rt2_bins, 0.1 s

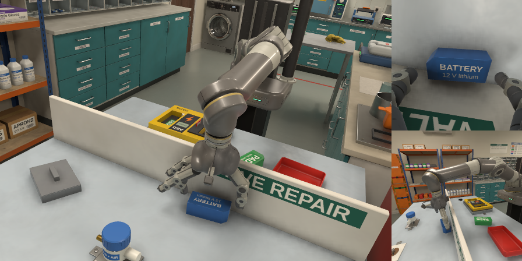R 753 146 888, -14 0 -99, 18 -98 -2, 126, tips 0 -76 176, 30 125 157, 0 73 178, -30 125 157. Base. Camera 1364 333 1415, -81 -34 -48, -43 89 11

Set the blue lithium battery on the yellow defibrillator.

0 128 128 124 128 128 128 57 128 128 128 128 128 128 128 125 128 128 128 128 128 128 128
